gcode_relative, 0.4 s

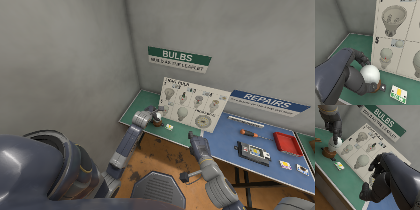R 331 -106 153, 45 13 -88, 85 25 47, 20, tips 16 22 106, 17 71 107, 6 44 74, -10 40 66, -22 39 59. L 487 106 106, 23 -41 -88, -87 -50 0, 49, tips 15 -13 124, 23 -76 126, 6 -79 125, -10 -43 56, -22 -41 51. Base. Camera 106 16 704, 61 14 -78, 22 -98 0

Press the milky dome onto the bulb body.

T1 G91 G1 X-0.4 Y-0.1 Z0.1
T2 G91 G1 X-1.6 Y0.3 Z-10.0 A0.0 B0.0 C0.0 S34.8
